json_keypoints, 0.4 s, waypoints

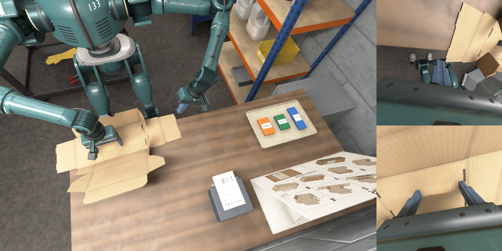R 490 -43 865, 1 0 -100, 4 -100 0, 87. L 408 279 872, 2 -50 -86, 2 -86 50, 0. Base. Camera 849 170 1623, -43 15 -89, 28 96 2
{"right": {"points": [488.9, -43.3, 984.8, 487.6, 10.4, 864.8, 491.9, -96.8, 864.7]}, "left": {"points": [405.5, 339.3, 975.8, 408.5, 270.5, 877.1, 408.1, 287.8, 867.0]}, "base": [0.0, 0.0, 0.000]}

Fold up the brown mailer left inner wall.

{"right": {"points": [488.8, -45.0, 970.9, 486.5, 8.3, 850.8, 491.5, -98.8, 851.0]}, "left": {"points": [408.4, 336.0, 964.8, 410.8, 267.4, 865.9, 410.5, 284.7, 855.9]}}
